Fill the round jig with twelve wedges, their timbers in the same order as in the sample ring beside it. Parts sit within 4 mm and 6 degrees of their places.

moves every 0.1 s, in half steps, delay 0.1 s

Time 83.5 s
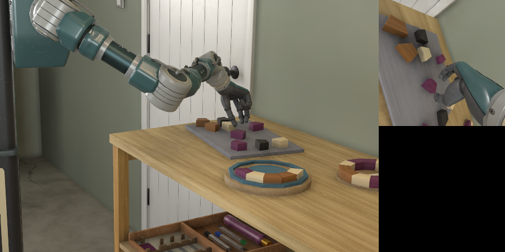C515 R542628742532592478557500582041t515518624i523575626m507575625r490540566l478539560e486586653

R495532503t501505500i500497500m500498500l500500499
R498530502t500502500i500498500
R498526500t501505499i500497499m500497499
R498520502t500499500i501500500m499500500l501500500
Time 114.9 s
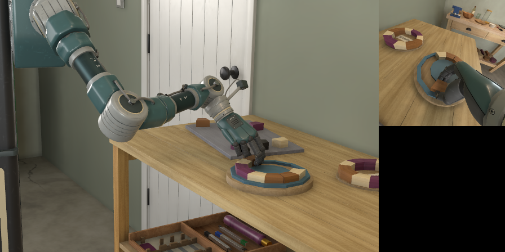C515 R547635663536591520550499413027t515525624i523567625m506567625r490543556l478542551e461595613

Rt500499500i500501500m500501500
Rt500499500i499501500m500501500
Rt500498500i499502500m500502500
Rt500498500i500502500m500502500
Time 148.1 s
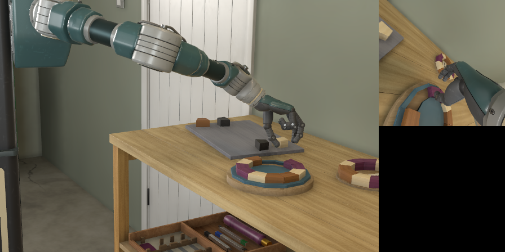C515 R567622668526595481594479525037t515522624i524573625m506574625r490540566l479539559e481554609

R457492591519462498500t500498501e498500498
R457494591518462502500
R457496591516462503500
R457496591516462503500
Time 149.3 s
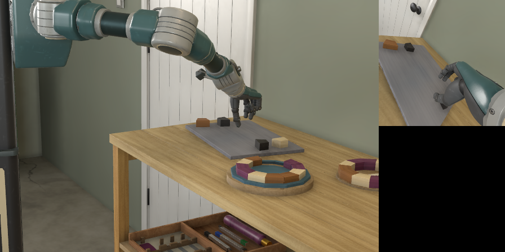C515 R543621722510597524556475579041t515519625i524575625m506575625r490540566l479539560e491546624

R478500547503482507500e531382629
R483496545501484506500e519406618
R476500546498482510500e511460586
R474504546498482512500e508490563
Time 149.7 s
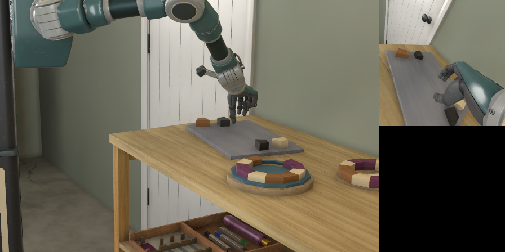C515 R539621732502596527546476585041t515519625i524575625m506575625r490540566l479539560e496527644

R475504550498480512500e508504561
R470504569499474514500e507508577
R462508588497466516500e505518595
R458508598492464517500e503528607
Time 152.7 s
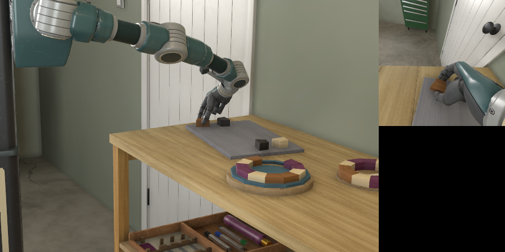C515 R513636778462592496489500599037t515521624i524573626m506573626r490540566l478539559e485563701

Rt500501500i500498500m500499500
Rt500506500i500493500m500494500
Rt500505500
Rt500505500i500494499m500494499
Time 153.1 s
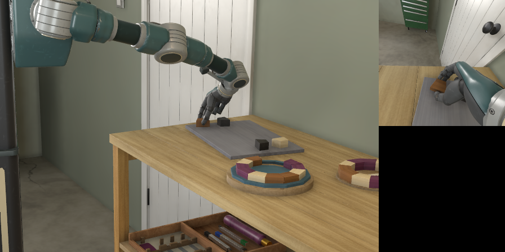C515 R514636778462592496489500599031t515523624i524569626m506570626r490540566l478539560e485563701

Rt500501499i500498499m500499499
Rt501510498i499495498m500496498r500500499l501500499
Rt501518496i499492498m500493498r500500497l501500497
Rt502521495i499490498m500491497
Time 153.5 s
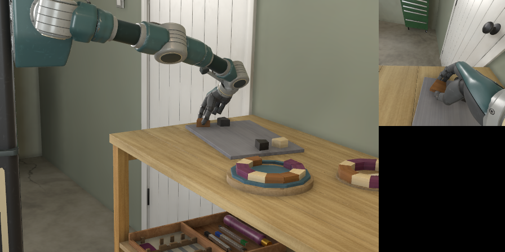C515 R514636778462592496489500599028t515524624i524567625m506568625r490540566l479539559e485563701

Rr500500497
Rt502520494i498488497m500490496r500500497l500500498
Rl500500498
Ri498489497m499490497r500500497l500500498
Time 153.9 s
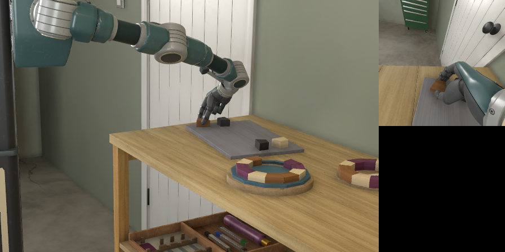C515 R513636778462592496489500599027t515525624i524567626m507567625r490540562l479540556e485563701

Rr500500497l501501498
hold
Rr500501497l500501498
hold
R495498497
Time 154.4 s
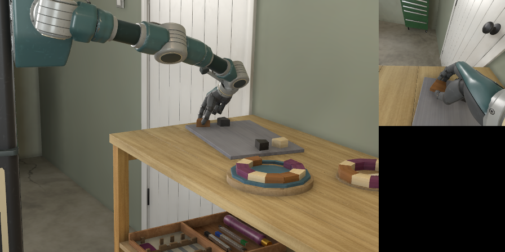C515 R513636778462592496489500599027t515525624i523567626m506567625r491540558l479541553e485563701

Rr499501499l500501498
R495498497
hold
Rr500502499
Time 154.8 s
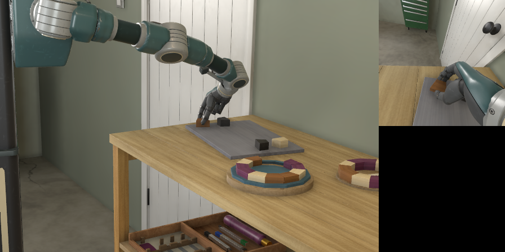C515 R513636778462592496489500599027t515525624i523567626m506567625r490541557l478542551e486562701

hold
R496496497
R496488497
R495478497
R496464499
R496458497500502500500e517476477
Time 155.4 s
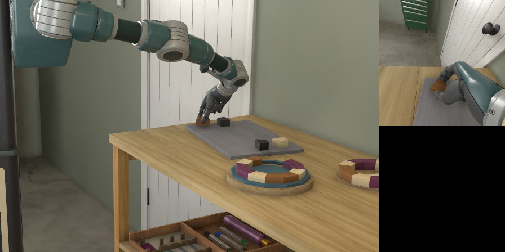C515 R513635778462592496489500599027t515525624i523567626m506567625r490543556l478542551e487560699

R502464488498512500500e525474456
R506476473498524500500
R512482460498534500500
R512486449498540500500
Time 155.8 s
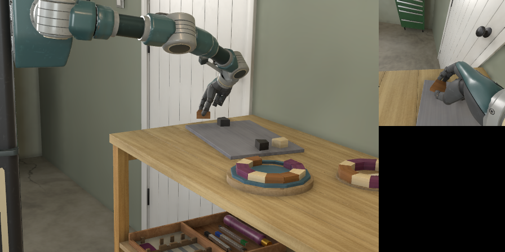C515 R514628776462592498497501600027t515525624i523567626m506567625r490543556l478542551e493553690

R515490448498542502500
R515492448498542502500
R514494450498542502500
R514494450498540500500
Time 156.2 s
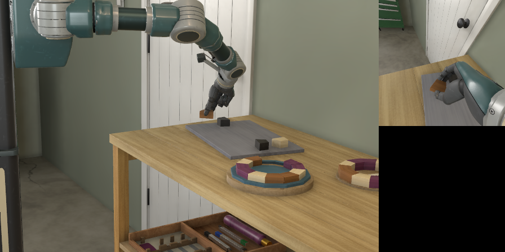C515 R518626766462592508525502597027t515525624i523567626m506567625r490543556l478542551e498543674

R514494450498540500500
R514494450498542500500
R514496450498542502500
R514496452498542502500
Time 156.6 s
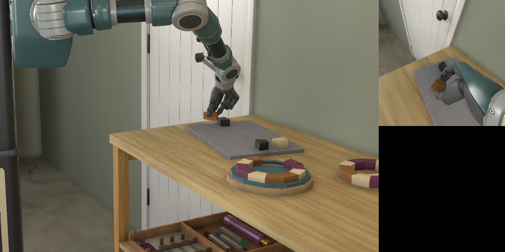C515 R521625756466592518551502586027t515525624i523567626m506567625r490543556l478542551e498533665

R516498450496540501500
R515498454498536502500
R510498473500522500500
R502500490
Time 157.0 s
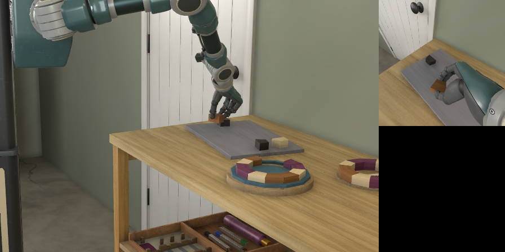C515 R525624746471592526573504568027t515525624i523567626m506567625r490543556l478542551e497523663

hold
hold
hold
hold
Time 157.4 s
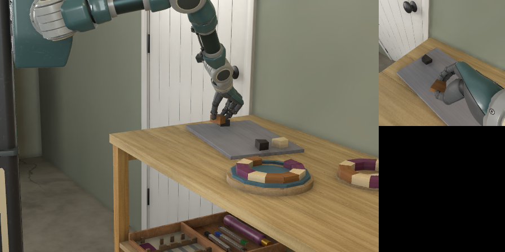C515 R526624745472592527576504565027t515525624i523567626m506567625r490543556l478542551e496522662

hold
R498498502
hold
R499498504
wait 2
Rt501520495i499489497
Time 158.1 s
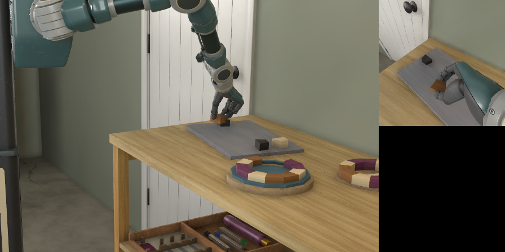C515 R526624745472592527575504566027t515525624i523567626m506567625r490543556l478542551e496522663

R498498502
hold
R500496500504504501500
R503490496510508500500
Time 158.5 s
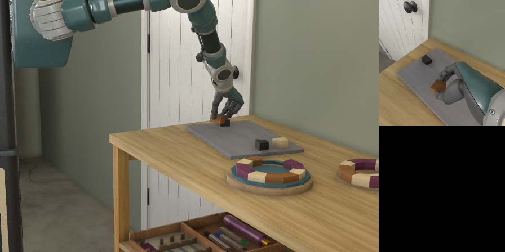C515 R526624745472592527575504566027t515525624i524567626m506567625r490543556l478542551e496522663

R506486491517516497500
R511482484523522497500
R514482482527526497500
R517484479527528497500e497556414
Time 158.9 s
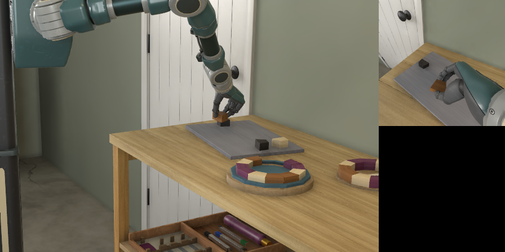C515 R528622744476589539581496558027t515525624i524567626m506567625r490543556l478542551e497525655

R517486477527530497500
R518486473525532499500
R518486473523534499500e487560436
R518488473520534500500
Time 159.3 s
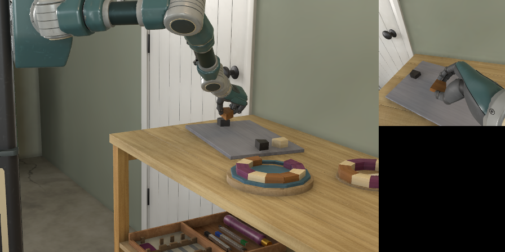C515 R533618740487580559591486539027t515525624i524567626m506567625r490543556l478542551e496536639

R519492469520534500500e479568443
R519492467518536502500e476566446
R519494465516536501500e477558454
R519490465516536503500e479548465
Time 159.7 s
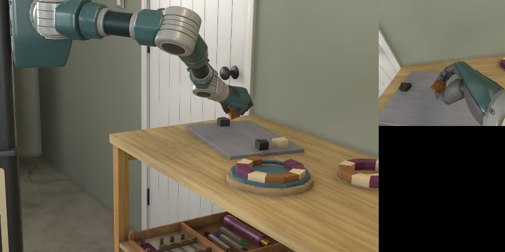C515 R538616734502570571598483513027t515525624i524567626m506567625r490543556l478542551e492547627

R518494463514538503500e478548469
R518496461511538504500e479544473
R518498461509538504500e482538480
R519498459509538506500e483536484
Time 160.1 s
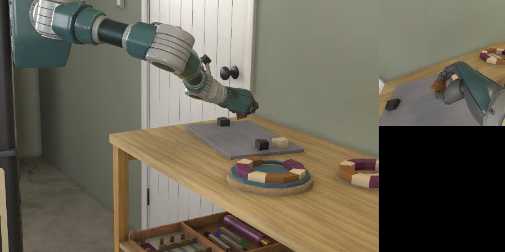C515 R543615726520564575598486486027t515525624i524567626m506567625r490543556l478542551e488556621

R517498458509538508500e484532487
R515498456506538509500e484532489
R515500456504538509500e486530491
R513502456504538509500e487530495
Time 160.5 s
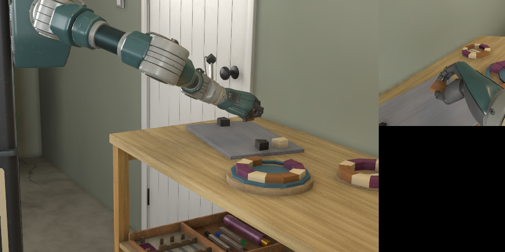C515 R548614717536561571592493460027t515525624i524567626m506567625r490543556l478542551e485563618

R514504454504538511500e492524500
R512502453502538513500
R512502453499538514500
R512504453499538514500
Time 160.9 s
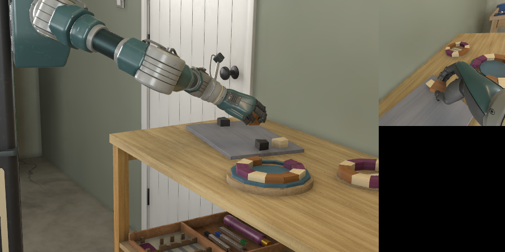C515 R551615707548562561578501438027t515525624i524567626m506567625r490543556l478542551e483568617

R510506451499538516500
R508508451499536516500
R506508450498536518500e507494507
R504508450496534520500e509490508
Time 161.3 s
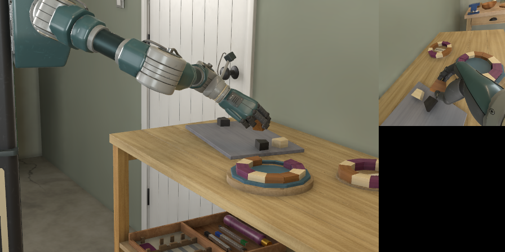C515 R554617696555568548559508420027t515525624i524567626m506567625r490543556l478542551e483568618

R504508450496534520500
R504512452496534522500
R502514451496534522500
R502512451495532524500t503520494m500491497
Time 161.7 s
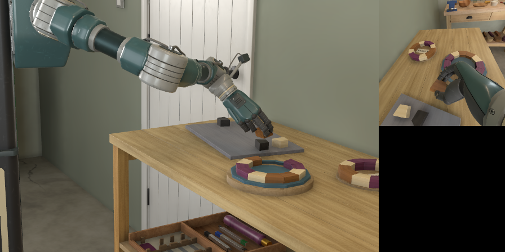C515 R556619685555577533537513408027t515525624i524567626m506567625r490543556l478542551e485567620

R500514451495530524500
R499514455496528522500
R498514461496524520500
R498512469496520518500
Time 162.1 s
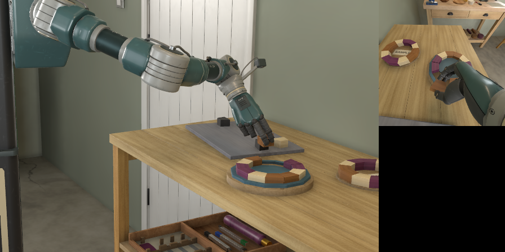C515 R556623675547586520514515402027t515525624i524567626m506567625r490543556l478542551e486567622

R497510477497516514500e506494509
R497508483498510510500
R498504489499506506500
R497502493499504504500
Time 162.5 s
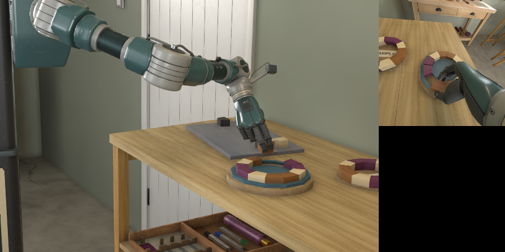C515 R556626669540591513501514401027t516525624i524567626m506567625r490543556l478542551e487567624

hold
R498500500
hold
hold
hold
